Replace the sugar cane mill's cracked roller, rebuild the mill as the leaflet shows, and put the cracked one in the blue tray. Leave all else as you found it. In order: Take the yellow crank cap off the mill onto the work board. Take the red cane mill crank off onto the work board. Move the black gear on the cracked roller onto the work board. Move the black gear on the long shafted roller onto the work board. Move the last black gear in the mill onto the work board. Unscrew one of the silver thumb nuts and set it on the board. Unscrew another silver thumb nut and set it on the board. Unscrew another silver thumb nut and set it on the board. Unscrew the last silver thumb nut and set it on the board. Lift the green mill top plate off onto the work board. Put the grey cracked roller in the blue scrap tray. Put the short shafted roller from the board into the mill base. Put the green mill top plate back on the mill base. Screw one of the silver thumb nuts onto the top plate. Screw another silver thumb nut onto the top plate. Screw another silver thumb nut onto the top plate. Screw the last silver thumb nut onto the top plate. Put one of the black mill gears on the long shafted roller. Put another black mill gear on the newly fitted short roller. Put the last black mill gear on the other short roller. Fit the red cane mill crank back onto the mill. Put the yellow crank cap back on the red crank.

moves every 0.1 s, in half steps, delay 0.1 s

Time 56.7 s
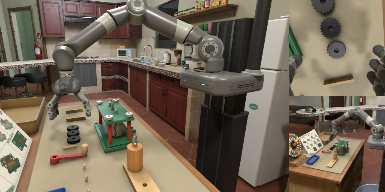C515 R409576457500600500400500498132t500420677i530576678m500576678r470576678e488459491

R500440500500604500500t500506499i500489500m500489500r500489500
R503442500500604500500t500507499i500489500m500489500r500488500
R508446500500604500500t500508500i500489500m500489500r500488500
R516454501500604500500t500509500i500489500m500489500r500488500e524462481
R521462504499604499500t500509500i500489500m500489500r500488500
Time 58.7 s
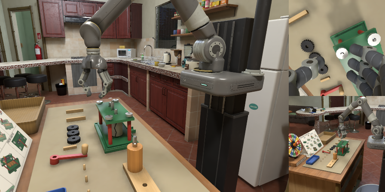C515 R441553463500600500599500488044t500464676i530532678m500532678r470532678e518424466

R516500501500530500500e517504433
R510500501e509504459
R503500503501504499500e503502486
R500500503
R500500500500500500500
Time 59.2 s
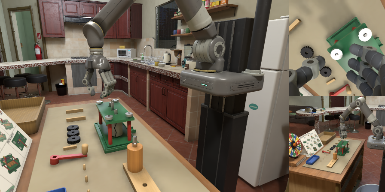C515 R443553463500600500596500471044t500465676i530532678m500532678r470532678e522424453

hold
hold
R499520501e490510487
R500542500e480522475
R500544500e481524471
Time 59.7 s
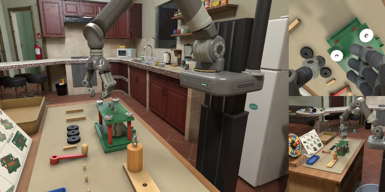C515 R443556463500600500596500471044t500465676i530532678m500532678r470532678e521425452

R500534500t500503500i500497500m500497500r500497500e485520472
R499518501t500507499e493514479
Rt500503500e497508486
Rt500508498i500496499m500496499r500497499
Rt500499500i500500501m500500501r500500501
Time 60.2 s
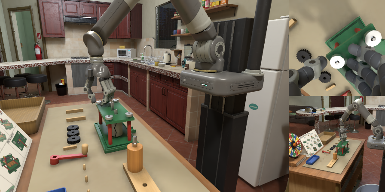C515 R443562463500600500596500471037t500469675i530529678m500530678r470530678e517430446

hold
Rt500506501i500494501m500494501r500493501
Rt500504501i500496500m500496500r500496500
Rt500507499i500496499m500495499r500496499
Rt500502500i500496500r500496500
Ri500495500m500499500r500495500
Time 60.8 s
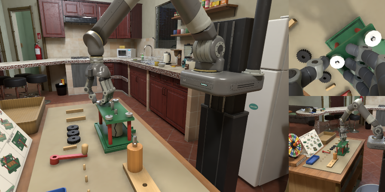C515 R443562463500600500596500471028t500474676i530525678m500525678r470525678e517430446

Rt500499500
Rt500501500i500498500m500499500r500498500
Rt500511496i500495498m500493498r500495498
Rt500522491i500490496m500488496r500490496
Rt500527488i500487495m500484495r500487495
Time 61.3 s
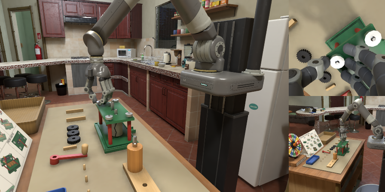C515 R443562463500600500596500471025t500476675i530519677m500525678r470519677e517430446

R500500500500496500500m500484494
R504498499500488500500t500523490i500494498m500480494r500494498e501502496
R506502500500476500500t500519492i500496499m500477492r500496499e503502491
R504506499501460499500t500514495m500481495
R504506499500440497500t500515494i500497500m500481494r500497500
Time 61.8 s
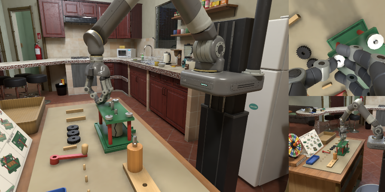C515 R443561463499600500599501485012t500489670i530506673m500524678r470506673e518430445

R504506499500420497500
R506508500500408497500t500512495i500500501m500482495r500500501
R506508500500404500500t500509497i500502502m500484496r500502502
R504508501500404500500t500504499i500505502m500487496r500505502
R504508501501404499500t500501500i500506502m500489497r500506502
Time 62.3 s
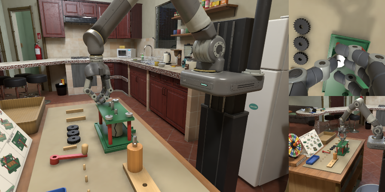C515 R443561463499600500580501559011t500489672i530506674m500524679r470506674e517427452

R504510501501404499500t500499501i500506502m500491498r500506502
R504510501500404497500t500497502i500505502m500493499r500505502
R503510503500406497500t500496502i500504502m500494499r500504502
R503510500501406499500t500496502m500495499
R503510500501404499500t500496502i500502501m500496499r500502501
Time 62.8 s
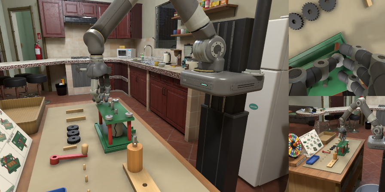C515 R443561463500600500504500600011t500487673i530513677m500522679r470513677e517426461

R503510500501404499500m500497499e492500537
R503510500500404500500t500495502i500502500r500502500e492502537
R503510500500404500500e492502531
R503510500501426499500t500498501i500501500m500499500r500501500
R503510500501464499500t500501500i500499500m500501500r500499500
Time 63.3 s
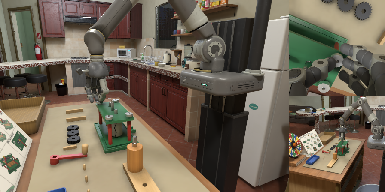C515 R443560463500600500426500567012t500486672i530515677m500521679r470515677e516425470

R503510500500490500500t500499500i500501500m500502500r500501500
Rt500497500i500502500m500503500r500502500
Rt500495501i500504500m500504500r500504500
Rt500487502i500510500m500507499r500510500
R501508501t500476504i500515500m500511499r500515500
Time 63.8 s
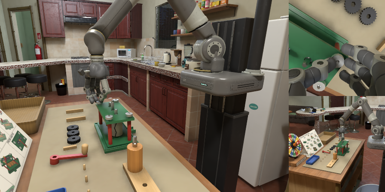C515 R443561463500600500420500560015t500487671i530517677m500526679r470518677e516425471

Rt500471505m500507499
Rt500470506i500509501m500503500r500509501
Rt500488502
Rt500501500
Rt500507500
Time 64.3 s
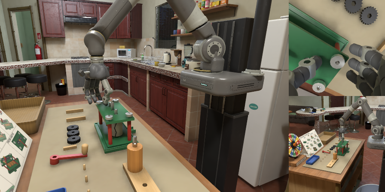C515 R444562463500600500420500560051t500458676i530532678m500533678r470532678e515425471

hold
hold
hold
R495500526
R489500548
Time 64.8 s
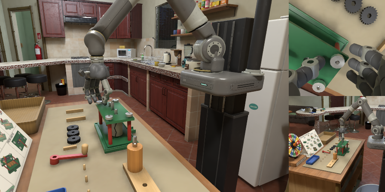C515 R444562463500600500420500560044t500465676i530532678m500533678r470532678e516425471

R484500551
R479500539
R468500525
R459500513500500500500t500504499
R457500495
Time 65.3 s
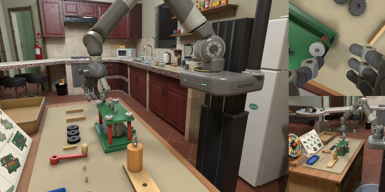C515 R438562474500600500420500560047t500463676i530532678m500533678r470532678e513427476

R461500477
R473500462
R487500456
R504502456
R518500462t500497501
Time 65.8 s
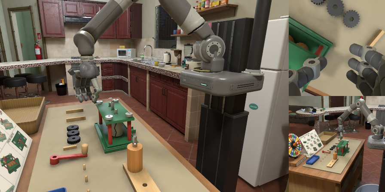C515 R431562467500600500420500560040t500469675i530532678m500533678r470532678e508431473

R533500471
R544500484t500494501
R547502503t500493502
R541502521t500493501
R527500535t500495501
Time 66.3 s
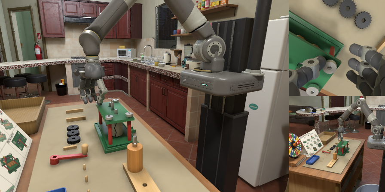C515 R439562463500600500420500560045t500465676i530532678m500533678r470532678e513428471

R513500541t500498500
R498500540t500501500
R484500537
R469500526t500503500
R461500512t500504500
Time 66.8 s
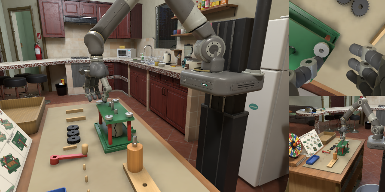C515 R440562473500600500420500560049t500461677i530532678m500533678r470532678e514426475

R457500495t500505499
R459500477t500505499
R470500459
R487500454
R506500456
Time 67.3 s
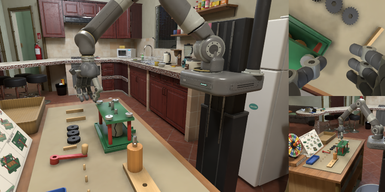C515 R431561470500600500420500559041t500468675i530532678m500533678r470532678e508431474

R519500463t500498501
R532500473t500495501
R542500485t500494501
R547502503t500492501
R543502522t500493501
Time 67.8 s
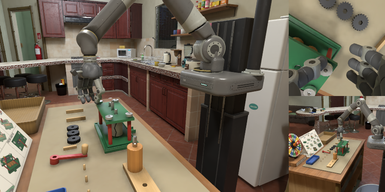C515 R437561462500600500420500560042t500468675i530532678m500533678r470532678e511429470

R527502535
R513500541
R498498540
R484500537t500502500e490508521
R469502526t500503500e480516517
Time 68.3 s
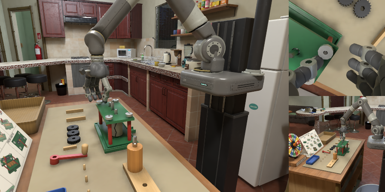C515 R441561471500600500420500560048t500461676i530532678m500533678r470532678e515426474

R459500513t500504500
R457500495t500505500
R461500477t500505500
R471500458
R485500452t500501500
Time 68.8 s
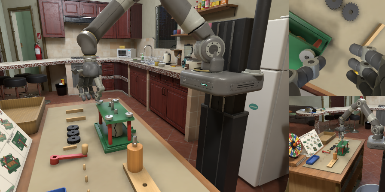C515 R432561472500600500420500559042t500467676i530532678m500533678r470532678e509430475

R503500453t500499500
R519500460t500497500
R533500471t500495501
R544500484t500494501
R548502502t500492501
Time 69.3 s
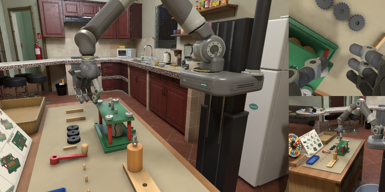C515 R434561462500600500420500560039t500470675i530532678m500533678r470532678e510430471

R544502518t500492501
R524502518
hold
Rt500501500
Rt500503500
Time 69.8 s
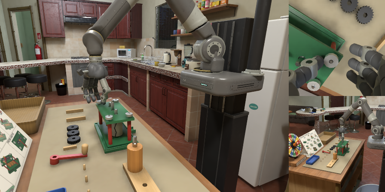C515 R441561465500600500420500560047t500462676i530532678m500533678r470532678e515426472

hold
hold
R503500517t500502500
R506498534t500503500
R498498542t500503499
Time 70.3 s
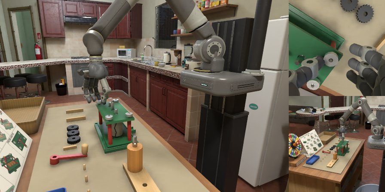C515 R442561467500600500420500560046t500463676i530532678m500533678r470532678e515426472

R484500540t500504499
R468502527t500505499
R458500515t500505499
R457500495
R461502479t500503499
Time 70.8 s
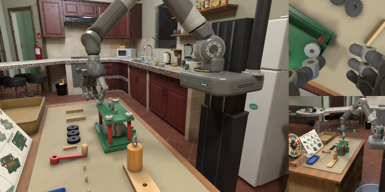C515 R436561474500600500420500559043t500466676i530532678m500533678r470532678e512428476

R473500465
R487500459t500499500
R505500460t500498501
R519502463t500496501
R532500475t500495501
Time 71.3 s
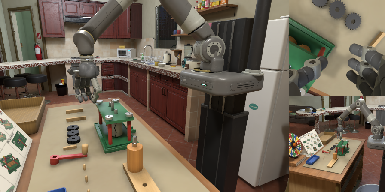C515 R431561465500600500420500560039t500470675i530532678m500533678r470532678e509431472

R541500487t500493502
R545500505t500493502
R541502518t500495501
R528502511
R518500498t500503500i500497500m500497500r500497500
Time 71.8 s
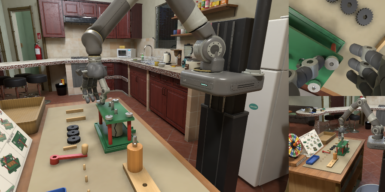C515 R441561464500600500420500560046t500463676i530532678m500533678r470532678e514426471

R511500491t500504499i500498500m500498500r500498500
R508500494i500498500m500497500r500497500
Rt500504499i500498500
R500500500t500506498i500496499m500497499r500496499
Rt500501500i500499500m500499500r500499500
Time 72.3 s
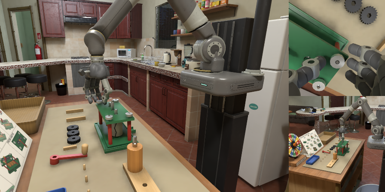C515 R444561463500600500420500560039t500467676i530530678m500530678r470529678e516425470

Rt500503499i500498499m500498499r500497499
Rt500505501i500493500m500494500r500493500
Rt500510501i500489500m500489500r500490500
Rt500510501m500490501r500496501
Rt500504500i500495500m500501500r500495500
Rt500501499i500501500m500499499r500500499
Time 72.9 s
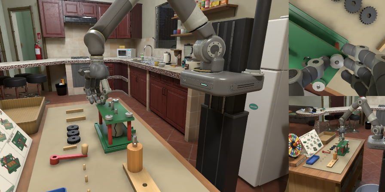C515 R444561463500600500420500560025t500475676i530519678m500523679r470521678e516425470

Rt500504498i500501499m500497498r500498499
Rt500507497i500499499m500493498r500498499
hold
Ri500497499m500493498r500497499
Rt500506498
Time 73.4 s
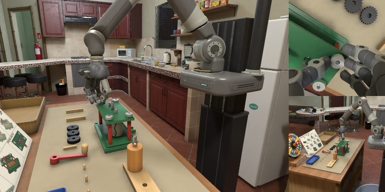C515 R444561463500600500420500560024t500477675i530518677m500524678r470518677e516425470

Rm500492498
Ri500499500
hold
R500500500500492500500
R500498500500458500500
R500498500500420500500e498500531
R501498501500402500500
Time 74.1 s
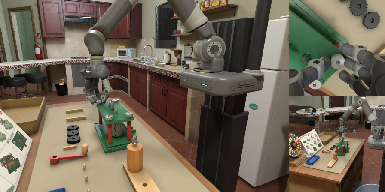C515 R444561463500600500409500541024t500477675i530516677m500524678r470517676e516425471

R500498503500406500500
R499494499500442500500
R499486499500480500500
R500472500
R497462506500506500500
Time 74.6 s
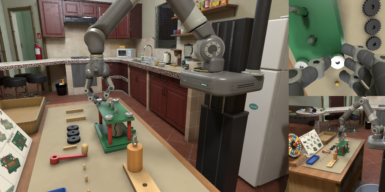C515 R444559463500600500401500487024t500477675i530516677m500524678r470517676e516425478

R490468524500534500500
R484482543500566500500
R475492557500586500500
R473498563499596499500
R476506563500598500500
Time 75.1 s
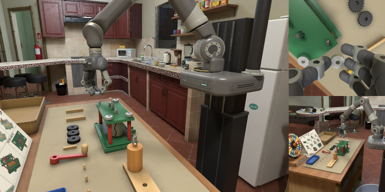C515 R439553473500600500408500538024t500477675i530516677m500524678r470517676e518423477

R477514558500596500500
R480528550500582500500
R482548544501564501500e465528505
R486574529501536501500
R493594516
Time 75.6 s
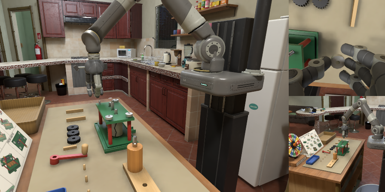C515 R433561487500600500459500591024t500477675i530516677m500524678r470517676e511429477

R499606504
R500604500
R501586499
R501568499
R501546499
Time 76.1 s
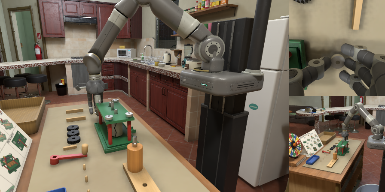C515 R433588488501600500461500592024t500477675i530516677m500524678r470517676e497443478

R501530499t500504499m500493498
R501514499t500501500m500498500
Rt500499500i500501500m500501500r500501500
R500500500t500498500i500503500m500502500r500503500
Rt500497500i500504500m500503500r500504500
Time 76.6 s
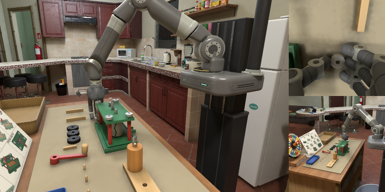C515 R433593488500600500460500592026t500476675i530516677m500526679r470517676e494447479

Rt500495500i500505500m500504500r500505500
Rt500491500i500512501m500506500r500511501
Rt500493500i500511501m500504499r500511501
Ri500509501
hold
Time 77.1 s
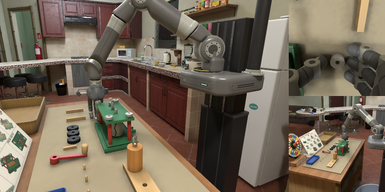C515 R433593488500600500460500592040t500468675i530528677m500531678r470528677e494447479

hold
hold
R500480500500516500500t500498500i500502500m500501500r500502500
R500460500500536500500
R500434500500556500500
R501416499500574500500
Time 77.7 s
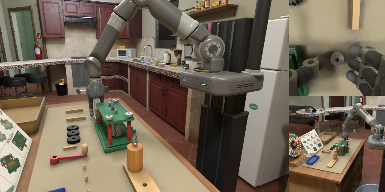C515 R433589488500600500472500596043t500466676i530532678m500532678r470532677e496445477

R500404500500584500500e543454467
R501402499501588499500e543456467
R507406496500590497500e543460461
R517414488499592499500e546462458
R535432478500594500500e550464457
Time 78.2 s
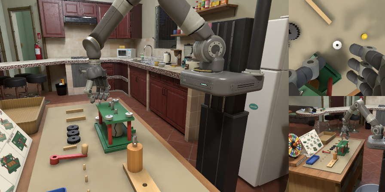C515 R434564488500600500548500588044t500465676i530532678m500532678r470532677e507432467

R552450469501594499500
R567474459500594497500
R577490452500592497500
R580498452501584499500
R573498456501574499500
